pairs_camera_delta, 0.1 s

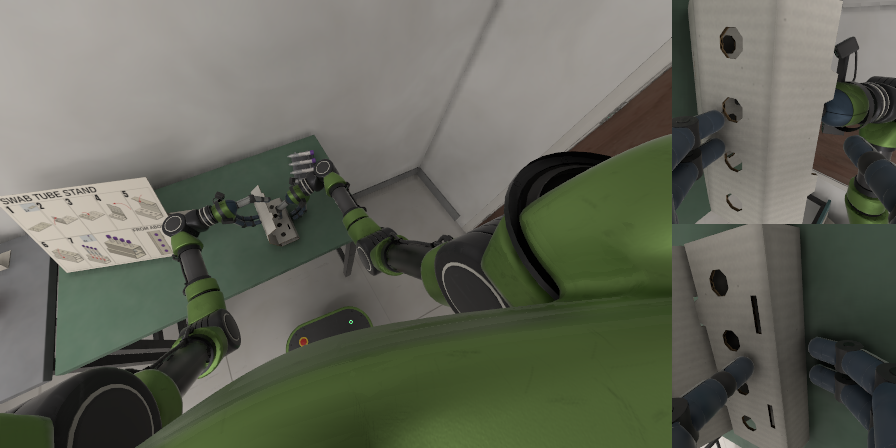R -185 -34 915, -45 58 68, 78 -12 62, 41, tips 0 -32 146, 12 27 147, -12 26 147. L -258 -46 805, 74 -8 66, 50 -59 -63, 90, tips 0 55 146, 12 -52 146, -12 -52 146. Base. Camera 832, 0 -45 -89

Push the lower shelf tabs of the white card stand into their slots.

R: position x=+0 y=+5 z=+9 rotation rx=+0.4 ry=+1.5 rz=-0.6 grip=-15 thumb thumb_x=+0 thumb_y=+5 thumb_z=+0 index index_x=+0 index_y=+0 index_z=+0 middle middle_x=+0 middle_y=+0 middle_z=+0 | L: position x=+3 y=+0 z=+4 rotation rx=+0.2 ry=+0.9 rz=-0.4 grip=-1 thumb thumb_x=+0 thumb_y=+0 thumb_z=+0 index index_x=+0 index_y=+2 index_z=+0 middle middle_x=+0 middle_y=+2 middle_z=+1 | base forward=+0 left=+0 turn_left=+0.0
